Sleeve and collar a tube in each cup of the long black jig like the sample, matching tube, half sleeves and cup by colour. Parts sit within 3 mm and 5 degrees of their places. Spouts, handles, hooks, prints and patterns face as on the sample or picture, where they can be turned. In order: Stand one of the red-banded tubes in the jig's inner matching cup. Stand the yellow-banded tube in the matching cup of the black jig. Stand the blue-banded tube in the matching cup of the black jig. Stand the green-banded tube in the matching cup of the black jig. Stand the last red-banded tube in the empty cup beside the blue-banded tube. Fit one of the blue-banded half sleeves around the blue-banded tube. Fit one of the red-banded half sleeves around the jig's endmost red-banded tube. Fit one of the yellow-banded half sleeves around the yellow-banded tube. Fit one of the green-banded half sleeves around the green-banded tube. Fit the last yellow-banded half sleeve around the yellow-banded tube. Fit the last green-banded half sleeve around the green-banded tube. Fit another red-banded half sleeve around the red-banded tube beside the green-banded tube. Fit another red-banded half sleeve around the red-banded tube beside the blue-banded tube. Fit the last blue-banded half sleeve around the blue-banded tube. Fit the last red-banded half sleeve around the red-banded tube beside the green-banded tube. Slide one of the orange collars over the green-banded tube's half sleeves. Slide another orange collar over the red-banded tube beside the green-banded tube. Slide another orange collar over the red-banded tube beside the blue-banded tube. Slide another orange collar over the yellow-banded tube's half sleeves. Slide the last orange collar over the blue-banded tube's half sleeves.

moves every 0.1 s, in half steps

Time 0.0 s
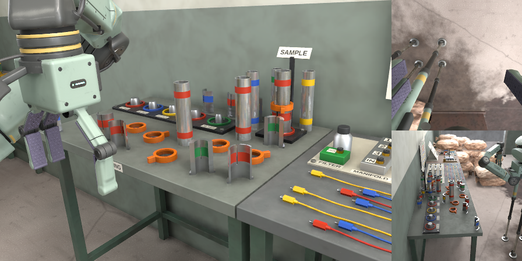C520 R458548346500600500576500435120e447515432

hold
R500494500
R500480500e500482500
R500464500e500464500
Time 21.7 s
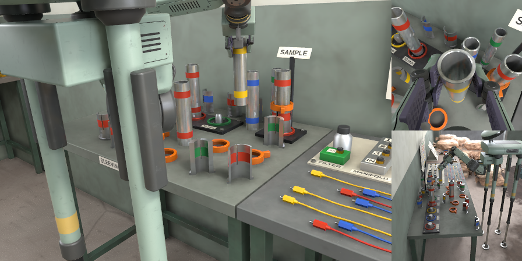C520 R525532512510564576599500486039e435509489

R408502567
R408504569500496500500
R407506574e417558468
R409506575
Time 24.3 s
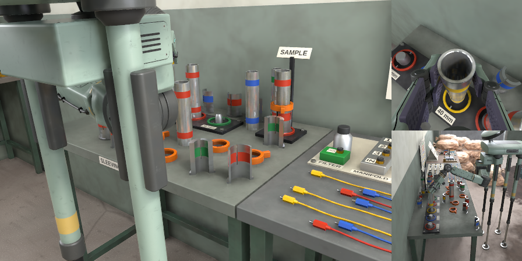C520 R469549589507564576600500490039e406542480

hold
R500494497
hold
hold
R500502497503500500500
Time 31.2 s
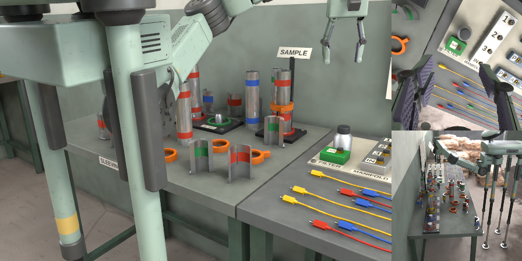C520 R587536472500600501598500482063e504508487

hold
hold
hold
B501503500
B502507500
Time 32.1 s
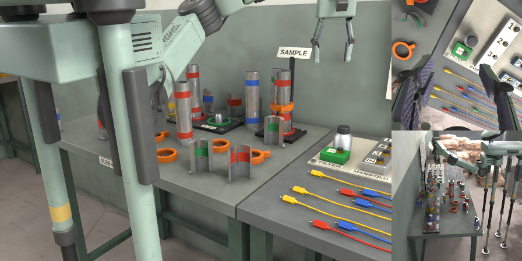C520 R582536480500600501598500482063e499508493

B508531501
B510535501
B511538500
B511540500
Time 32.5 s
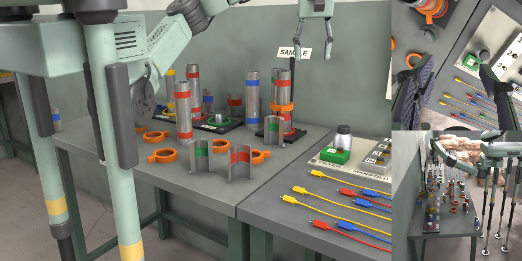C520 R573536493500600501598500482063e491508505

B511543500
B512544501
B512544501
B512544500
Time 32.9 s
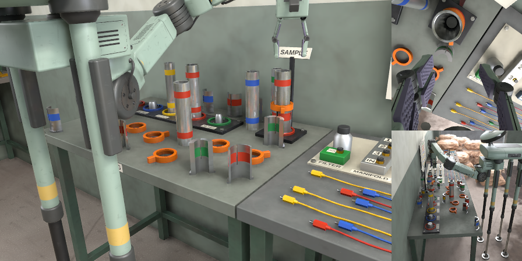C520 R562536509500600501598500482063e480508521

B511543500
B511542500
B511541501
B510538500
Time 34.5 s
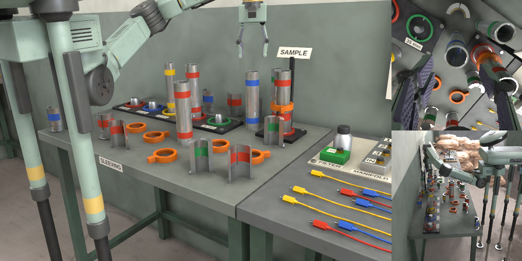C520 R541541538500600501598500483063e457510554

R503546500
R500528500
hold
hold
hold
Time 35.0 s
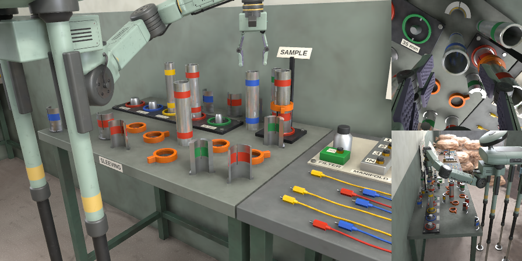C520 R541546538500600501598500483063e457513556

R500514500
R500532500
R500548500
R500554500
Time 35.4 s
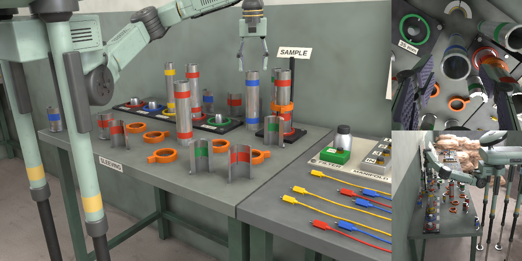C520 R541552538500600501598500483063e456516557

R500550500
R500542500
R500528500
R499520502
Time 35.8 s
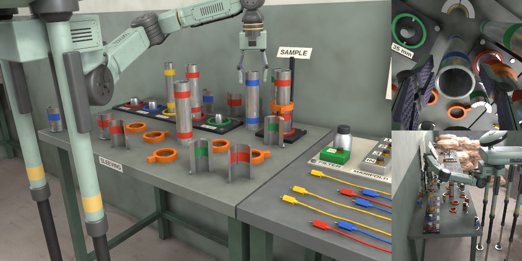C520 R541561538500600501598500483063e455520559

hold
hold
hold
R500500500499500502467
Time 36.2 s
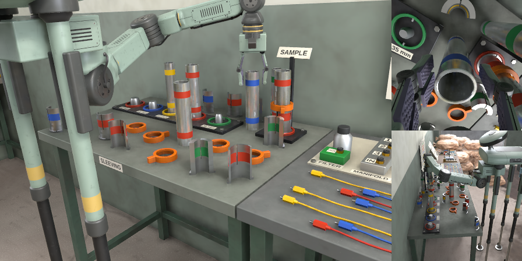C520 R541562539500600501598500483063e455520559

hold
hold
hold
hold
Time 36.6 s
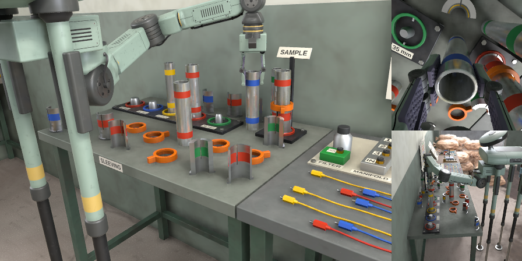C520 R541562539499600500598501483044e455521559

hold
hold
hold
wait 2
R500488500
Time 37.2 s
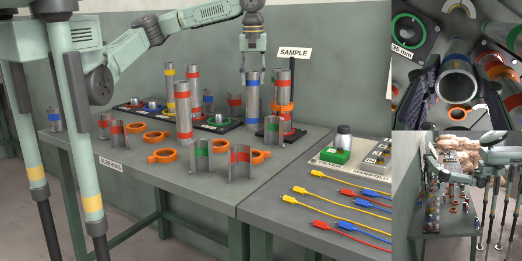C520 R541562539499600500598501483044e455521559

R496476502
R487458508
R476444517
R459434532
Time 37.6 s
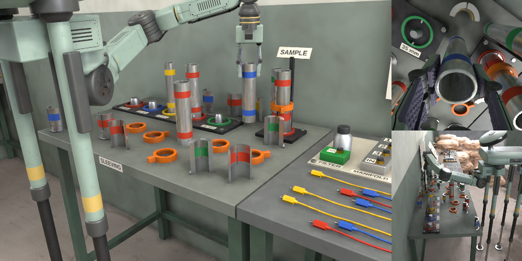C520 R537554541499600500598501482044e453518559

R447436546
R437444563
R435450574
R434456581
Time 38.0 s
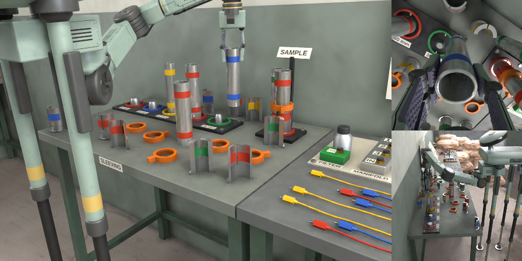C520 R524543555500600500598500483044e442514561

R432460584500502500500
R434464585
R432470587
R431474586e443474493
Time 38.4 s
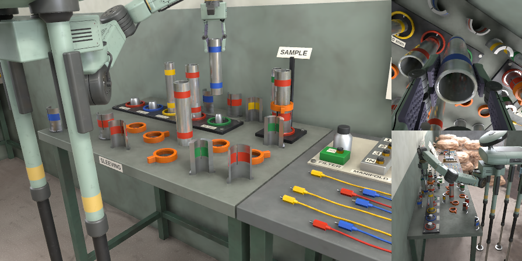C520 R510537573500600500598500482044e430513563

R429480585e443474491
R425482584e445490495
R423488580e451504499
R418494576e448506500
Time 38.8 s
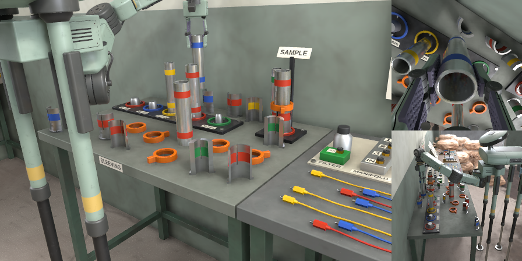C520 R495535591500600500598500482044e418510562

R414500568e445508497
R408506559
R401510552e431500487
R396514541e422490478
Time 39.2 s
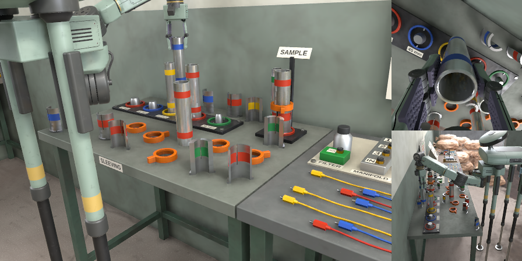C520 R475538603500600500598500482044e406512561

R395516530
R400518519502498501500
R406522511
R420522504
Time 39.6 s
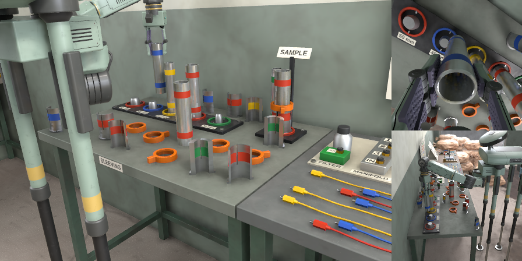C520 R454543607500600501598500482044e389514556

R438522500
R462520497e468506487
R480518498e479498488
Re491494491
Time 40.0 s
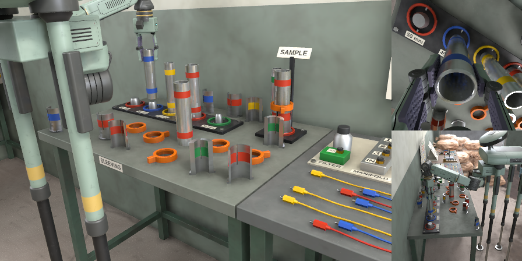C520 R447548607500600501598500482044e380516553

R498498499
hold
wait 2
R498502499
R498508499
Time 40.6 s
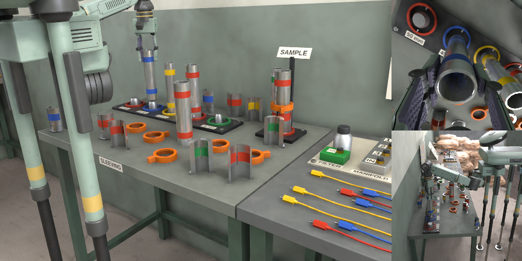C520 R447549607500600501598501482044e380516553

R500514500
R500516500
R500522500
R498524499
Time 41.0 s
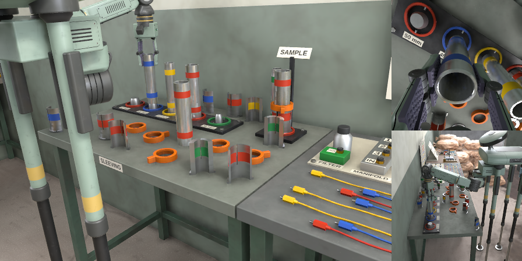C520 R447554607500600501598501483044e379519553

R500524497
R500520500
R500514500
R500506500
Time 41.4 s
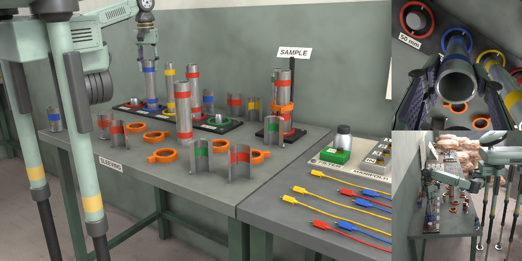C520 R447559607500600501598501482044e378521554

R500500497
hold
hold
hold
R500496500
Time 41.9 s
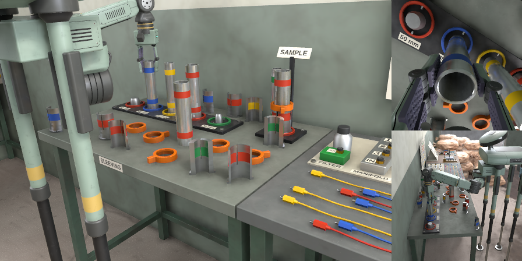C520 R447559607500600501598501482044e378521554

hold
hold
hold
R500494500
hold
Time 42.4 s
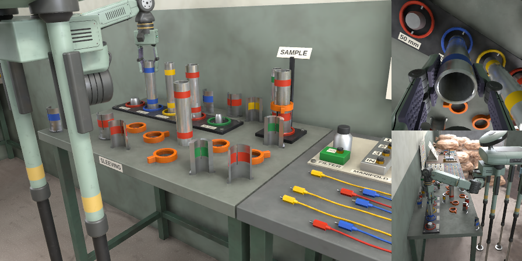C520 R447559607500600501598501482044e378521554

hold
hold
R498500499500500500514
hold
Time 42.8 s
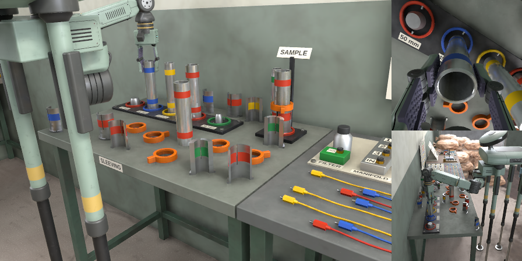C520 R447559607500600501598500482048e378521554

R500500500
hold
R501496498
R501482498
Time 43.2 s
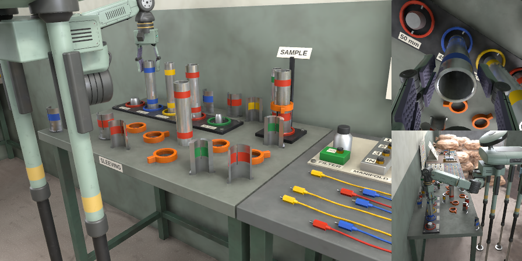C520 R447558607500600500598501482058e378521554

R500462500
R501442498
R509432494501504498500
R531440481501512491500
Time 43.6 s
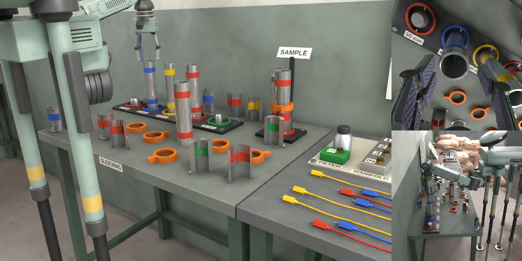C520 R448546606501600501598499480058e380516553

R557458465503522485494
R585474448507534480500
R600484439509540477500
R610488434509542474500
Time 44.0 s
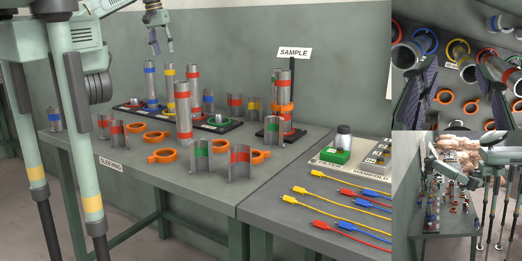C520 R466541595516599504589487457052e382517555

R610492434512542474500
R608496435513540475500
R607498434516540475500
R612502430517540473500e529526521
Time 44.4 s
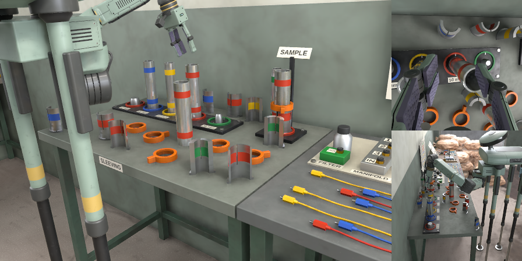C520 R489540581535593507569479431052e388522559

R610504429519538474500e532524521
R608508430520536475500e536526521
R606512431522534474500e539528521
R608516430523534475500
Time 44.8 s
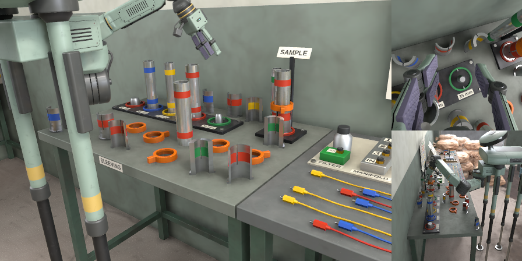C520 R512542566553584509545481413052e396526563

R609518428523532475500
R605520430526528474500
R604524432526526474500
R602526433525526476500
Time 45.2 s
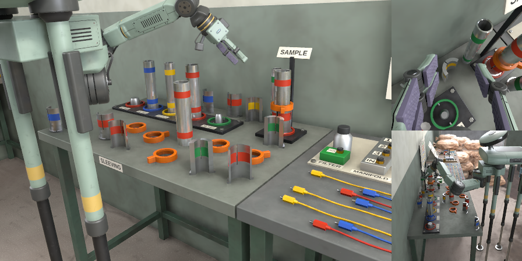C520 R534546551568572511523492403052e408530567

R593526443522522479500
R571526460516514484500
R548522478509508491500
R523512492
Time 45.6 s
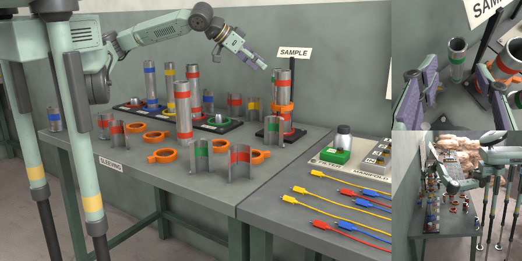C520 R547551543575565510514500401052e418533568

R507504500501500498500
R500500500501500498500
hold
R503504502
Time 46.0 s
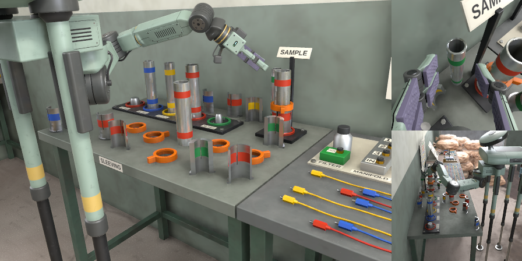C520 R547551543576564511513501401052e419533569

R515514503
R529524504
R543536506
R547542510
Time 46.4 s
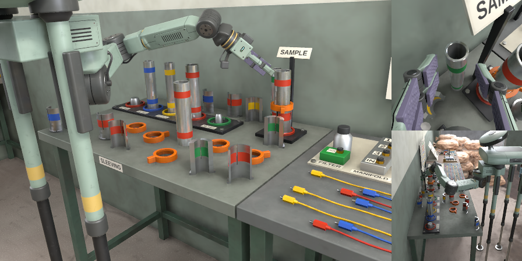C520 R554557544576564511513501401052e424535569

R544538507
R535530506
R525520503
R516512502
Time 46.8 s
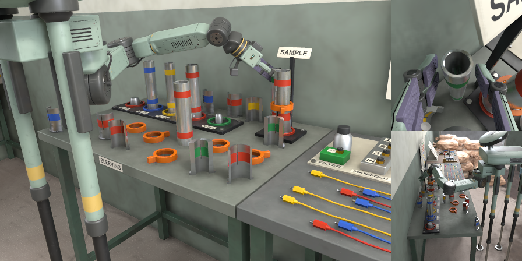C520 R561562545576564511513501401052e430538569

R507506500
hold
hold
R499500502500500500467
hold
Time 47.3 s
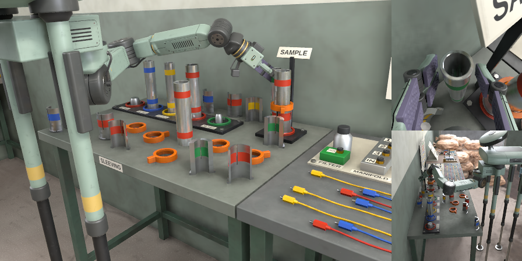C520 R562563545576564511513501401052e431538569

hold
hold
hold
hold
hold
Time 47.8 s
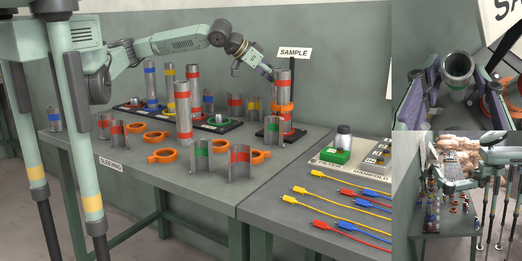C520 R562563546576564511513500401042e431538569

hold
hold
hold
hold
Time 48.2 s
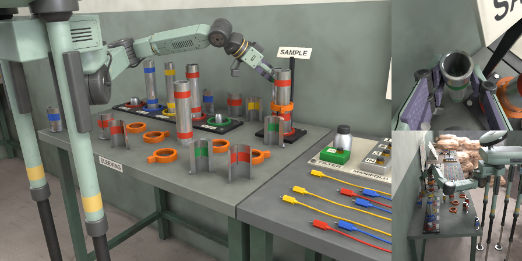C520 R562563545576564511513501401034e431538569

hold
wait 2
R500488500
R498478499e500498500
R489468495e493492500
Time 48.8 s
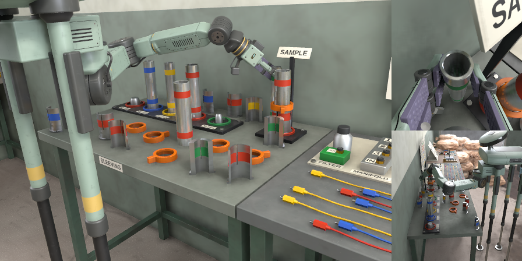C520 R561561545576565510513500401034e431538569

R474468488
R454470482
R439480476
R428482480
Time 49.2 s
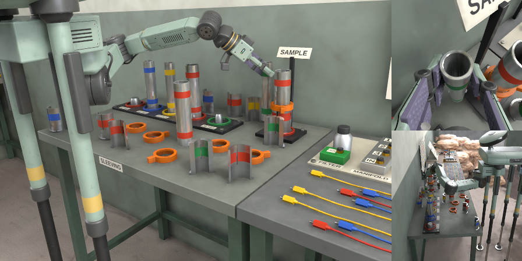C520 R551556541576564511514501401034e424536569

R423480491501496498500
R415472508501494498500
R407466519500492500500
R403462529500490500500e407504485
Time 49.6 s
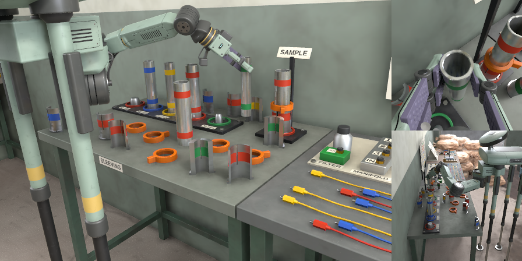C520 R533551543575565514518501402034e408534568

R406464531501490498500e411510480
R419472530501490498500e418506478
R430480528500492500500
R444490523500494500500
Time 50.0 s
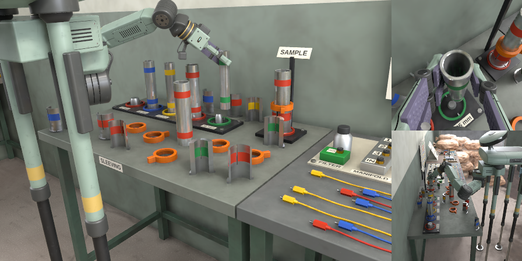C520 R517546549574565519524501403034e391535563

R458500517501496498500
R475512511501496498500
R486516505
R494510501
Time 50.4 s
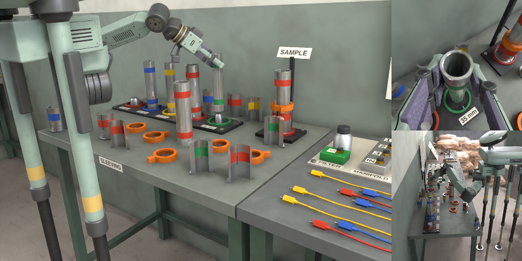C520 R512549551574564521526501404034e384539561

hold
hold
hold
R497502500500500497500
R496508499500500493500
